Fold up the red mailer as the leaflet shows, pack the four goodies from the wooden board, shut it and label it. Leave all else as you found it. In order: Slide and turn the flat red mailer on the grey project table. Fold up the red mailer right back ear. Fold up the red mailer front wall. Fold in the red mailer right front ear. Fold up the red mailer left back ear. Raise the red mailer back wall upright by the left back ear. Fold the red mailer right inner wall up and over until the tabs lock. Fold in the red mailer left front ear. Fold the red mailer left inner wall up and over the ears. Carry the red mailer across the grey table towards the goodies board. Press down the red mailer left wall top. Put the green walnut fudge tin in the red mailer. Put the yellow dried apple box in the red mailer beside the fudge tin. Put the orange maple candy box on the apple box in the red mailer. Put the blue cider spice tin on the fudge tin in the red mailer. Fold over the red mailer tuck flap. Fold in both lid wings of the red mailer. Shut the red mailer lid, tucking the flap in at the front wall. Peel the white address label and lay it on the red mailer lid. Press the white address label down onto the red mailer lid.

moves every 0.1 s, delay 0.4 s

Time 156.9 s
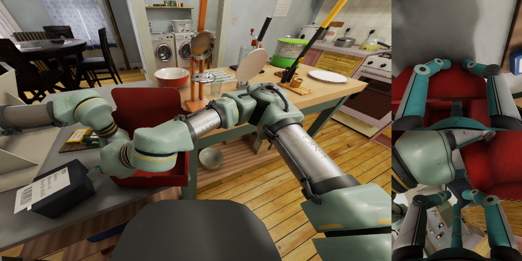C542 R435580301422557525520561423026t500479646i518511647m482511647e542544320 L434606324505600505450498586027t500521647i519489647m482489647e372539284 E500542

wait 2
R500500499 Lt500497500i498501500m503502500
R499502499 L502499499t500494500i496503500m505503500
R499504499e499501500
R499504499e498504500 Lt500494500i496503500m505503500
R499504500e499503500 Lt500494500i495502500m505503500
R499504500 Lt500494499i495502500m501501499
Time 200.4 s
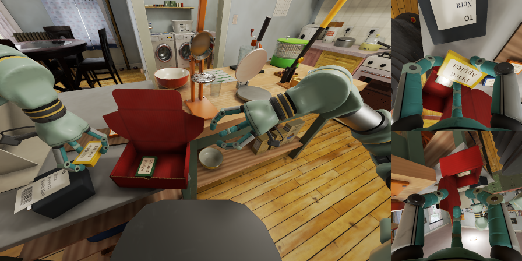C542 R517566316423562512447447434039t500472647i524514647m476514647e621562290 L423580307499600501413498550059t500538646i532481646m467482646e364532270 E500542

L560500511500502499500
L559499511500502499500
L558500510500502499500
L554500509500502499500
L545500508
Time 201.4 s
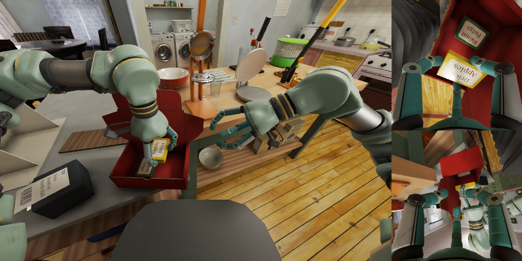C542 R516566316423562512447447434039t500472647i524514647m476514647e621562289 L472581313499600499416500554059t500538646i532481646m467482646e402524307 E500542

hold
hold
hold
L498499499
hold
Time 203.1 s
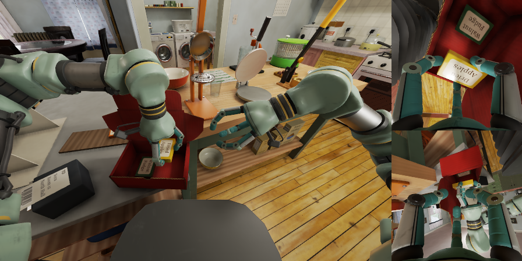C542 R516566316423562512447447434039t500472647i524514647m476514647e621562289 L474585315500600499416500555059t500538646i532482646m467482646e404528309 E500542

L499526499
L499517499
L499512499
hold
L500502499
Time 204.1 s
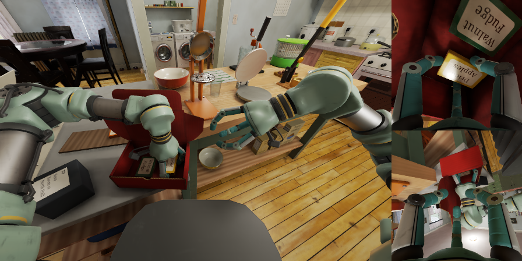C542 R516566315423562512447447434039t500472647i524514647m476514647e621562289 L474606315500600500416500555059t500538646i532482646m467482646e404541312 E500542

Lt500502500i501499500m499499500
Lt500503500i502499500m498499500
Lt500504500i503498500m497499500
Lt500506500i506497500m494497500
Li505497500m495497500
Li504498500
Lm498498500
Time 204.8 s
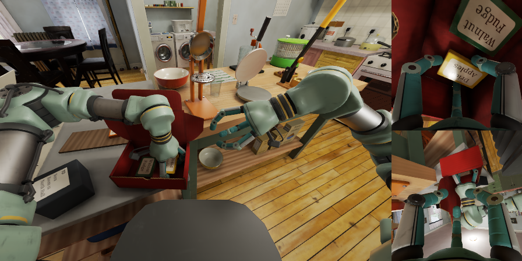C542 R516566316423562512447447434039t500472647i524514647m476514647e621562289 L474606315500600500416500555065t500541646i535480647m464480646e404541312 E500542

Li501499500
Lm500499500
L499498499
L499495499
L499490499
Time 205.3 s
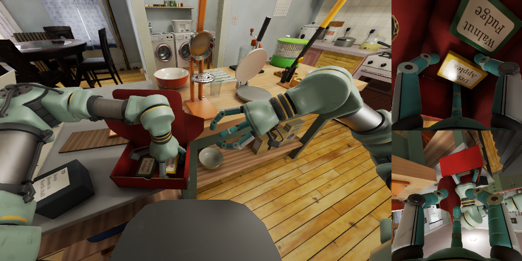C542 R516566316423562512447447434039t500472647i524514647m476514647e621562289 L474606315500600500416500555076t500546646i540477647m459477646e404541312 E500542

L500484498
L500478498
L499472497
L499464494
L499458492
L499455491
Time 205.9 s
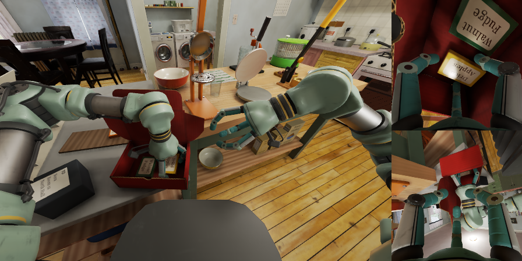C542 R516566315423562512447447434039t500472647i524514647m476514647e621562289 L474603315500600500416500555076t500546646i540477647m460476646e404538311 E500542

L490459490500499500500
L476468489500498500500
L458479488500497500500e462489471
L445489488500496500500e451498464
L437495488500495500500e445504457
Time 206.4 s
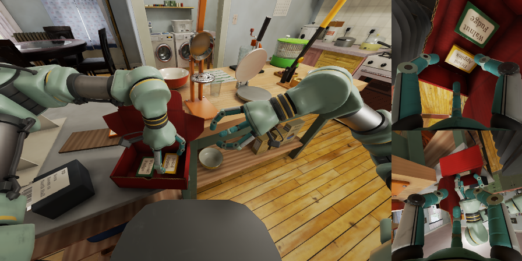C542 R516566315423562512447447434039t500472647i524514647m476514647e621562289 L474586313500600500416500555076t500546646i540477647m460476646e403527308 E500542

L434498487500495500500e445508452
L434499488500495500500
L435498489500495500500
L435498494500494501500
L435499500500494501500
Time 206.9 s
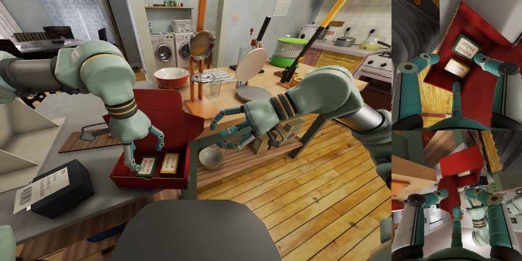C542 R516566316423562512447447434039t500472647i524514647m476514647e621562289 L453579309500600500413500550076t500546646i540477647m460476646e382525292 E500542

L436499510500495501500
L438499518501495501500
L442499528502495502500
L446499536503494503500
L455498544505494504500
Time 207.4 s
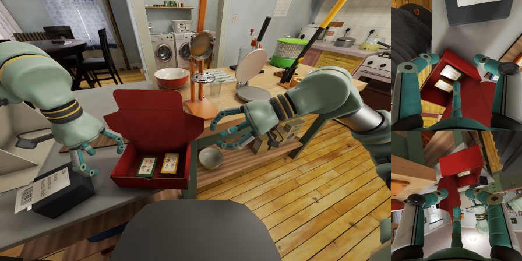C542 R517566316423562512447447434039t500472647i524514647m476514647e621562289 L424579307501600500409501543076t500546646i540477647m460476646e363533269 E500542

L465498553508494504500
L479498559510495505500e512492524
L491499563511495504500e517490532
L504499564511495504500
L515499564511495502500
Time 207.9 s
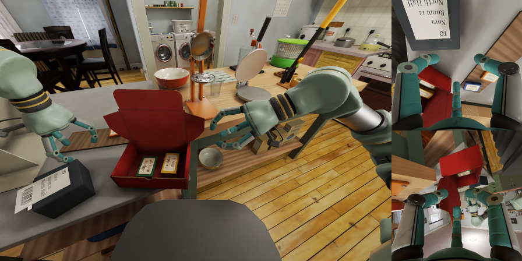C542 R517566316423562512447447434039t500472647i524514647m476514647e621562290 L400579322499600504406497535076t500546646i540477647m460476646e361535264 E500542

L523499562511495501500
L527499559511495500500
L525499551509496500500
L520499539507497500500
L514499525505498500500
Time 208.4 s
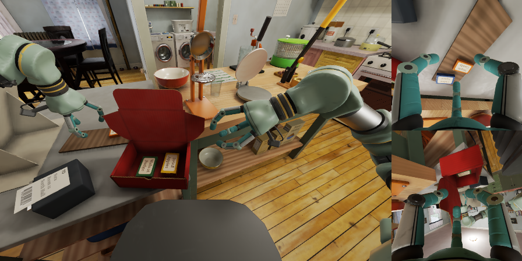C542 R517566316423562512447447434039t500472647i524514647m476514647e621562289 L398579349494598518404489526076t500546646i540477647m460476646e370532279 E500542

hold
L503499503
hold
hold
hold
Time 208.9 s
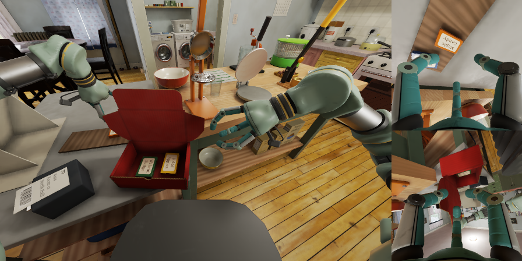C542 R516566315423562512447447434039t500472647i524514647m476514647e621562289 L407579368492596528403487520076t500546646i540477647m460476646e378532290 E500542

hold
hold
L501498499
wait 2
L499506496496500499500t500497500i497502500m503502500
L497515493491500498500t500494499i492505499m508505499
L494525490485500496500t500498500i497502500m503502500
L493530488482500495500t500502500i502499500m498499500
L493533488482500495500
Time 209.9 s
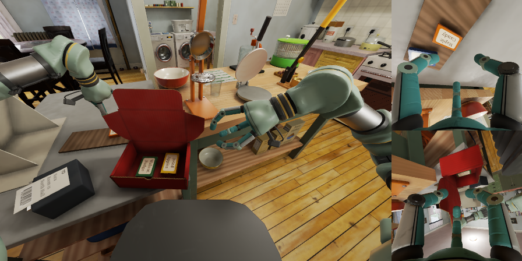C542 R517566315423562512447447434039t500472647i524514647m476514647e621562289 L407579369493596529403486520076t500546646i540477647m460476646e378533290 E500542

L494535489485500496500
L497533492491500497500
L499530496496500499500
L500523498
L500517498
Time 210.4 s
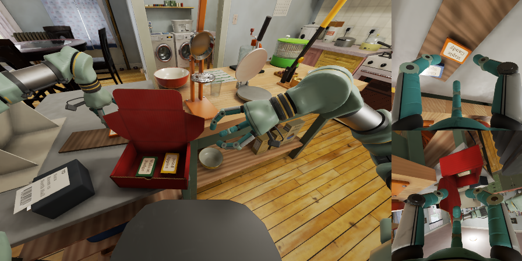C542 R517566316423562512447447434039t500472647i524514647m476514647e621562289 L404592364498600506402497522073t500545646i538478646m462478646e381537295 E500542

L501509499
L501504499
hold
hold
hold
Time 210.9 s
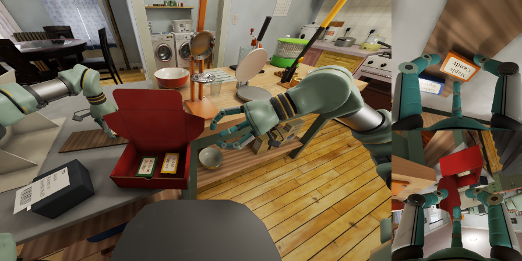C542 R517566315423562512447447434039t500472647i524514647m476514647e621562289 L404604363500600500402500522074t500545646i539478646m461477646e381542296 E500542

Lt500495500i496502500m504502500
hold
Lt500495500i496502500m504503500
Lt500496500i496503500m504502500
Lt500496500i496503500m504502500
Lt500496500i496502500m504502500
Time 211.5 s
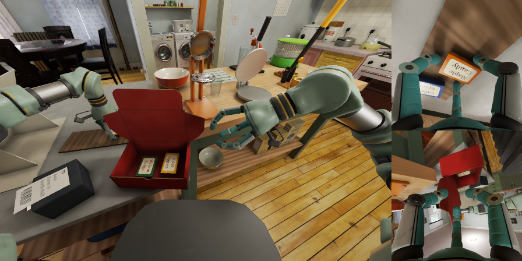C542 R517566315423562512447447434039t500472647i524514647m476514647e621562289 L404605363500600500402500522068t500541646i536479646m463479646e381543296 E500542

Lt500496500i496502500m504502500
Lt500496500i496502500m504502500
Lt500500501i499501500m500501500
Lt500496499i494503498m505504499
Lt500492497i489506496m511507496
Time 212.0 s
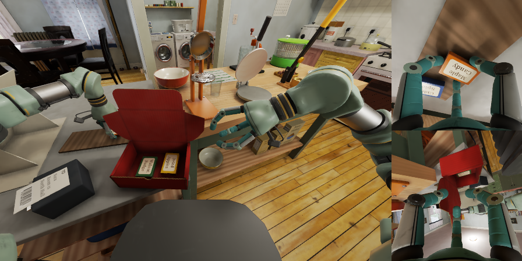C542 R517566315423562512447447434039t500472647i524514647m476514647e621562289 L404605363500600500402500522056t500536646i531482647m468481646e381543296 E500542

Lt500489496i486508495m514508495
hold
Lm513507496
hold
hold
L500494499
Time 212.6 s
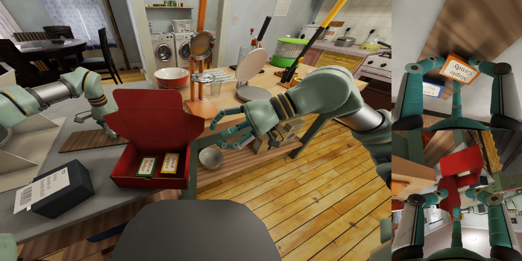C542 R517566315423562512447447434039t500472647i524514647m476514647e621562289 L404605363500600500402500522052t500534646i529483646m470483646e381543296 E500542

L500486499
L500475498504500501500
L501464498510500503500
L500455493515500505500
L497448487517501506500
L492454474512502505500
L485468458504503503500
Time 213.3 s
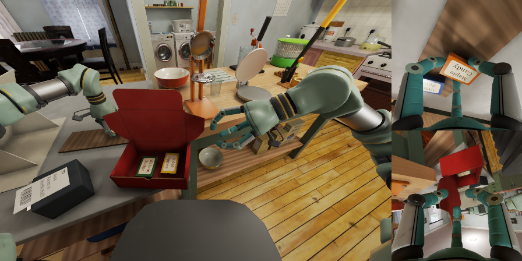C542 R517566315423562512447447434039t500472647i524514647m476514647e621562289 L404599363499600502402499522051t500534646i529483646m471483646e379539294 E500542

L481483445497504501500
L482492437493505499500
L490495435491506498500
L501497434489506497500
L514497436489506497500
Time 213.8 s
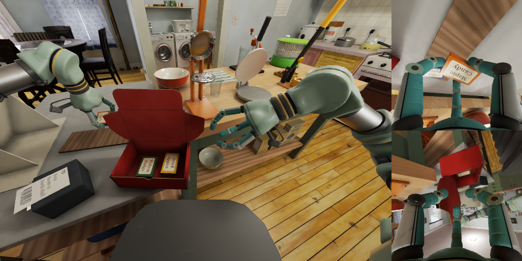C542 R517566315423562512447447434039t500472647i524514647m476514647e621562289 L400581353493598519403488523051t500534646i529483646m471483646e369534278 E500542

L526498439490506497500e492501481
L538498447492506497500i489507496m511508496e497499492
L549499455494506498500e503494505
L557499464496506498500
L562499472497506499500
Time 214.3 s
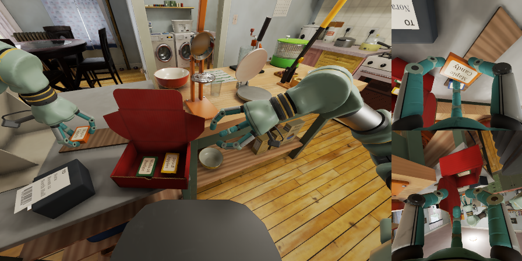C542 R517566316423562512447447434039t500472647i524514647m476514647e621562290 L399580325497600507406495532051t500534646i529483646m471483646e361536263 E500542

L564499482498505499500
L565500491499505499500
L564500500499505499500
L564500507499505499500e545485555
L564500511499505499500
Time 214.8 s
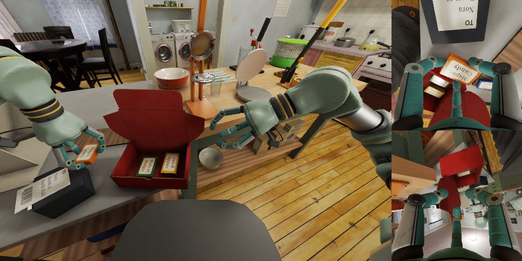C542 R517566316423562512447447434039t500472647i524514647m476514647e621562290 L421580307499600501409499541051t500534646i528484646m471483646e365532271 E500542

L564500513500505499500
L562500512500505499500
L560500512500505499500
L553500510500505500500
L542500508501504500500
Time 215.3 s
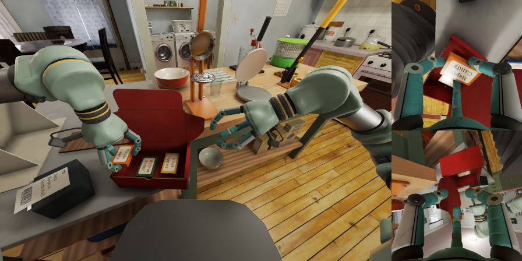C542 R516566316423562512447447434039t500472647i524514647m476514647e621562289 L449581309499600499412500548051t500534646i528484646m471483646e384526294 E500542

L527499505
L513499502
L503499500500500499500
L499499499
hold
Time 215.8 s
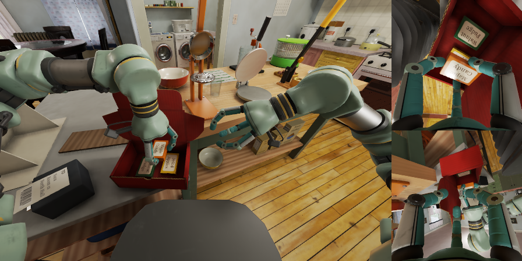C542 R516566315423562512447447434039t500472647i524514647m476514647e621562289 L473581313499600500416499554051t500534646i528484646m471483646e404524307 E500542

hold
hold
hold
L499499499
hold
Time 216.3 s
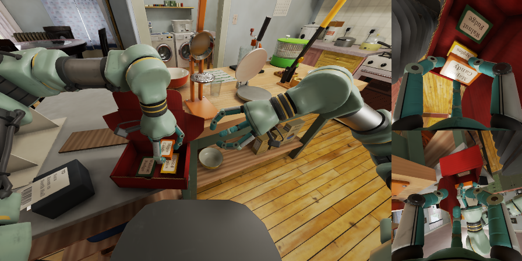C542 R516566316423562512447447434039t500472647i524514647m476514647e621562289 L475581314500600500416500554051t500534646i528484646m471483646e405524308 E500542

hold
L499506502
L499514504
L500524506
L500530505500501500500
L500533503
L499532500
L499526499
L499519498i490507497m511509496
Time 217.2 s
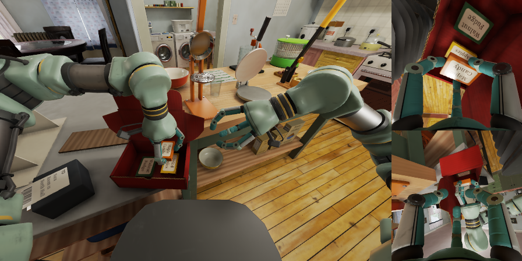C542 R516566316423562512447447434039t500472647i524514647m476514647e621562289 L475587316500600500416500554051t500534646i528484646m471483646e405529310 E500542

L500513499
L500509499
L500505499
hold
hold
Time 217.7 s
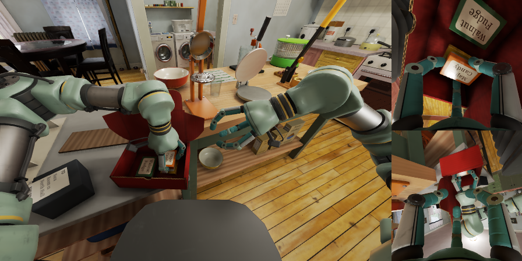C542 R516566315423562512447447434039t500472647i524514647m476514647e621562289 L475600316500600499416500555051t500534646i528484646m470483646e405536312 E500542

hold
Lt500495499i495504499m506504499
Lt500499500i500500501m501500500
Lt500501500i501499500m499499500
Lt500503500i502499500m498499500
Lt500504500i503498500m497499500
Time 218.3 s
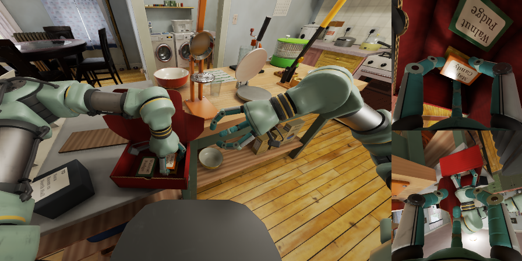C542 R516566315423562512447447434039t500472647i524514647m476514647e621562289 L475602316500600500416500555051t500534646i529484646m470483646e405537312 E500542

Lt500508500i508496500m493496500
Lt500508500i508495500m493496500
hold
Li504498500
Li502499500
hold
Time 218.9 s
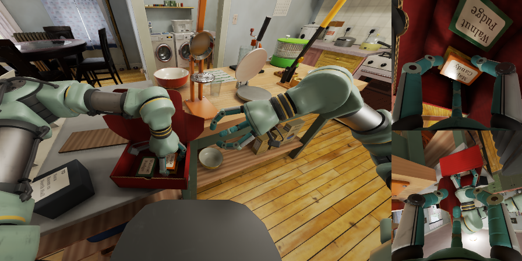C542 R516566316423562512447447434039t500472647i524514647m476514647e621562289 L475602316500600500416500555068t500543646i536479646m464479646e405537312 E500542

L500498499
L500495499
L499490499
L499484499
L499479498
L500472496
L499465493
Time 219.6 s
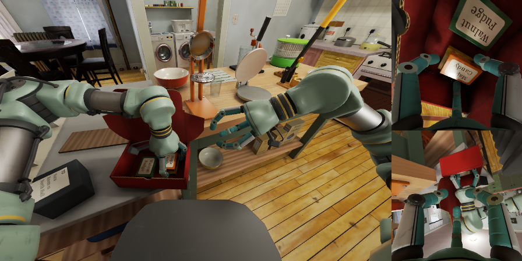C542 R516566315423562512447447434039t500472647i524514647m476514647e621562289 L475600316500600499416500555074t500545646i539477646m461478646e405537312 E500542

L497460490
L491459488500499500500
L478466487500498500500
L460479487500496500500
L445490487500494500500e449497464
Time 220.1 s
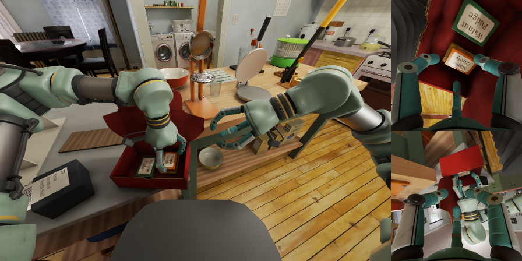C542 R516566315423562512447447434039t500472647i524514647m476514647e621562289 L474588314500600500416500555074t500545646i539477646m461478646e404529309 E500542

L437497487500493500500
L435498486500493500500
L435499485500493500500
L435498488500493500500
L435498491500493501500
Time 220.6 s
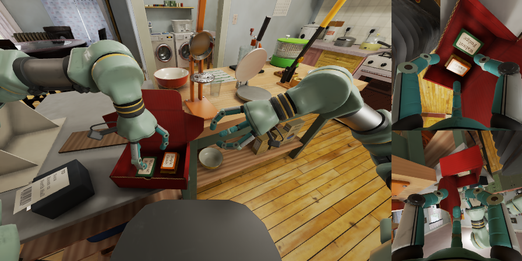C542 R516566316423562512447447434039t500472647i524514647m476514647e621562289 L457579310500600500413500549074t500545646i539477646m461478646e388524297 E500542

L435498499500493501500
L437499508500493501500
L438499518501493501500
L441499525501493501500
L446499534503493502500
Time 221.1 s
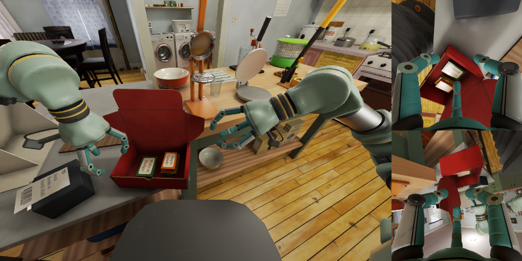C542 R517566316423562512447447434039t500472647i524514647m476514647e621562289 L428579306500600500408500539074t500545646i539477646m461478646e366531273 E500542

L454499543505493503500
L464499552508493504500
L476498558510493505500e512490523
L489498562511493505500e516490531
L502498564511493504500
